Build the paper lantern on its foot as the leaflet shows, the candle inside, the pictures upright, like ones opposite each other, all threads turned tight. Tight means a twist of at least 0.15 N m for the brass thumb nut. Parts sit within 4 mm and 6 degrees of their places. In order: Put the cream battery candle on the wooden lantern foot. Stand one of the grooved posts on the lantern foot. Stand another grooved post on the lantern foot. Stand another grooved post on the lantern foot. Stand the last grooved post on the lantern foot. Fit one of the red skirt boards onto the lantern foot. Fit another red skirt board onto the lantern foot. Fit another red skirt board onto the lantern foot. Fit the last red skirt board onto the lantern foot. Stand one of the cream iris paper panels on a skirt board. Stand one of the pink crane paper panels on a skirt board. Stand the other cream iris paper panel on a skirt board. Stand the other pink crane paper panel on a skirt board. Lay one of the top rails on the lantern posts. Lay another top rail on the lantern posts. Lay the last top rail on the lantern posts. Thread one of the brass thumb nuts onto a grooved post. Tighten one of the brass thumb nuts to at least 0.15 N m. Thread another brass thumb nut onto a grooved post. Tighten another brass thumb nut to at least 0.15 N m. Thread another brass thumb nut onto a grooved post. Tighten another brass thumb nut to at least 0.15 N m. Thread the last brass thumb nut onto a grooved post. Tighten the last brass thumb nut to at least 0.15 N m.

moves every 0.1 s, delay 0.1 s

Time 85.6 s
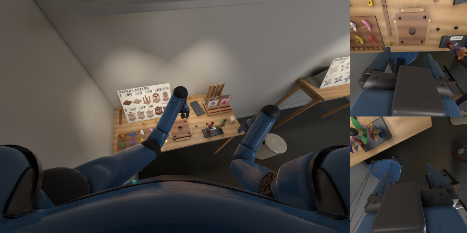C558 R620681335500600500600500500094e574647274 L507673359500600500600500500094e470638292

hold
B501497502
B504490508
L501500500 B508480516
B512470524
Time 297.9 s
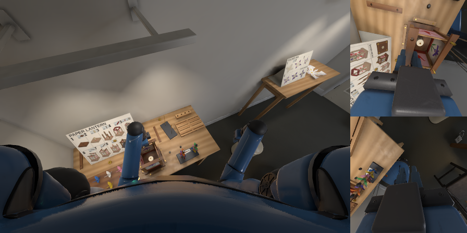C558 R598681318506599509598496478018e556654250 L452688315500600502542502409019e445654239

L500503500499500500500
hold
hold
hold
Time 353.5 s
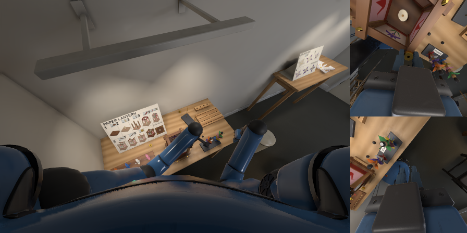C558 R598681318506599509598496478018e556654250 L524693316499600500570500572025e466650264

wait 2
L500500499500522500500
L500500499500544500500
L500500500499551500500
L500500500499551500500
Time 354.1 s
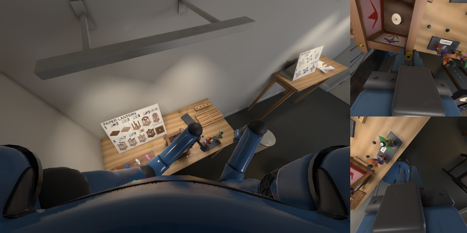C558 R598681318506599509598496478018e556654250 L524693316500600500596500527025e466650264

L500500500500551500500
L500500500500551500500
L500500500500551500500
L500500500500551500500
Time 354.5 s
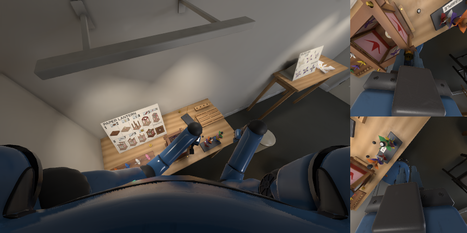C558 R598681318506599509598496478018e556654250 L524693316500600500587500451025e466650264

L500500500500551500500
L500500500500552500500
L500500500500552500500
L500500500500551500500
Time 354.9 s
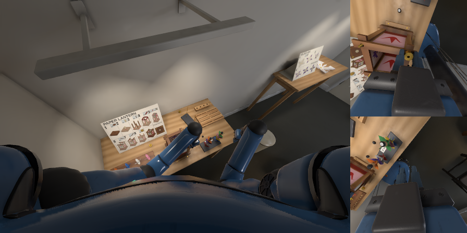C558 R598681318506599509598496478018e556654250 L524693316500600500527500404025e466650264

L500500500501551500500
L500500500501551500500
L500500500500551500500
L500500500500552500500
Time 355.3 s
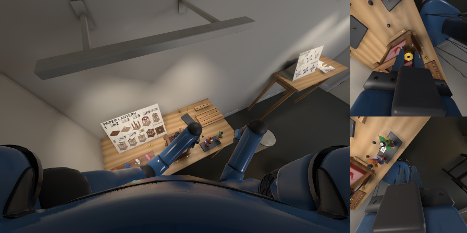C558 R598681318506599509598496478018e556654250 L524693316500600500452499413025e466650264

L500500500501552500500
L500500500501551500500
L500500500500551500500
L500500500500551500500
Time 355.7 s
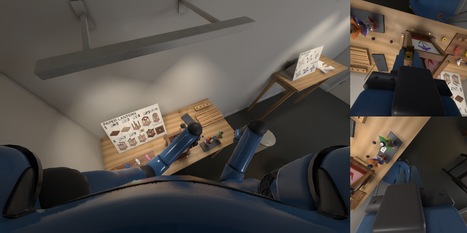C558 R598681318506599509598496478018e556654250 L524693316499600500404499473025e466650264

L500500500500551500500
L500500500500548500500
L500500500500530500500
L500500500500510500500
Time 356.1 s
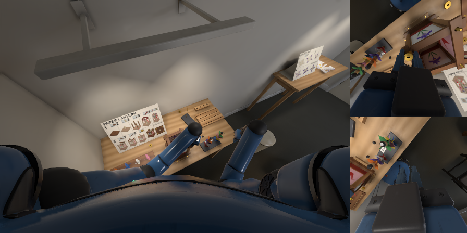C558 R598681318506599509598496478018e556654250 L524693316500600500406500535023e466650264

L500500500500502500500
hold
hold
L500500500500511500500
L500500500500520500500
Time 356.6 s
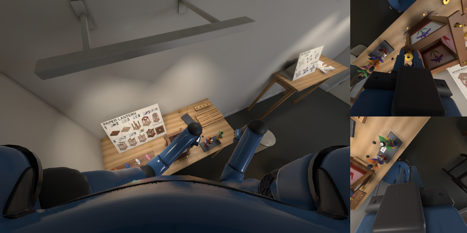C558 R598681318506599509598496478018e556654250 L524693316500600500408500539023e466650264

L500500500500515500500
L500500500500506500500
hold
hold
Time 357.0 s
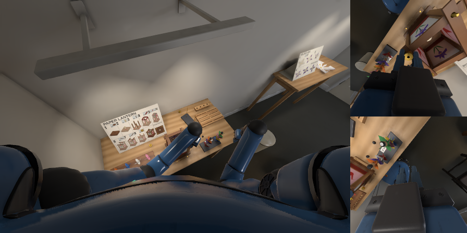C558 R598681318506599509598497478018e556654250 L524693316500600500416500554023e466650264

L500500500500501500510
hold
hold
hold
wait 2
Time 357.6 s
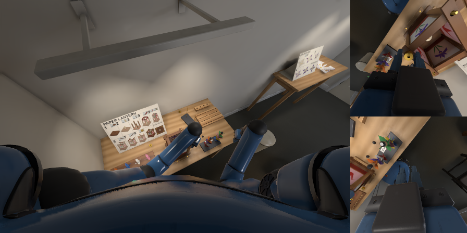C558 R598681318506599509598496478018e556654250 L524693316500600500416500554033e466650264

hold
hold
L500500500500478500500
L500500500500456500500
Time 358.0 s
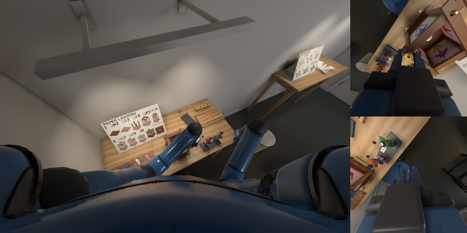C558 R598681318506599509598496478018e556654250 L524693316500600500410500543033e466650264

L500499500500450500500
L500499499500449500500
L500500500500448500500
L500500500500449500500
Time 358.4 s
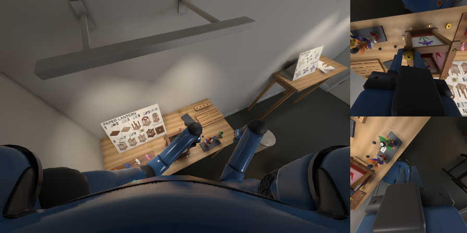C558 R598681318506599509598496478018e556654250 L524693316500600500406500467033e466650264

L500500500500449500500
L500500500500452500500
L500500500500471500500
L500499500500490500500
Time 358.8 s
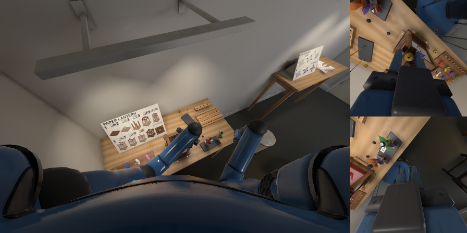C558 R598681318506599509598496478018e556654250 L524693316500600500444500417033e466650264

hold
L500500499500500500467
L500500499
hold
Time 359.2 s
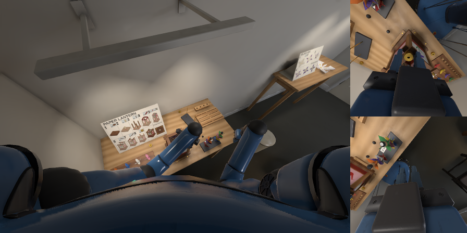C558 R598681318506599509598496478018e556654250 L524693316500600500446500416024e466650264

hold
hold
hold
L500500500500507500500
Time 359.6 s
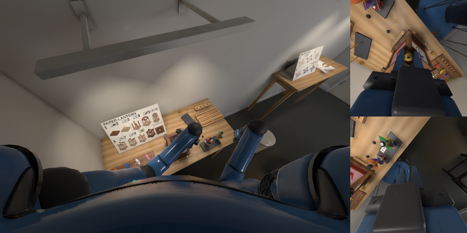C558 R598681318506599509598496478018e556654250 L524693316500600500446500416023e466650264

L500500500500513500500
L500500500500510500500
hold
hold
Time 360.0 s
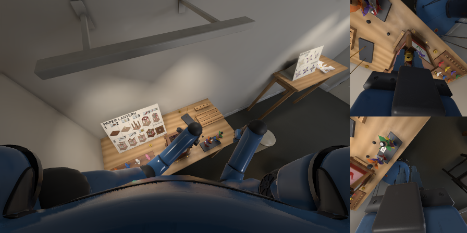C558 R598681318506599509598497478018e556654250 L524693316500600500437500423023e466650264

L500500501500499500500
L500500501500497500513
hold
hold
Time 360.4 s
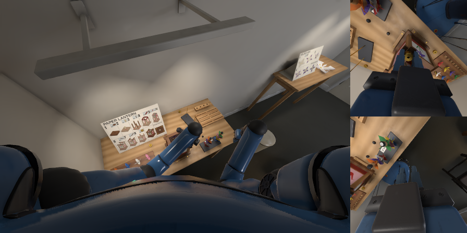C558 R598681318506599509598497478018e556654250 L524693316500600500439499421023e466650264

hold
hold
hold
L500499499
hold
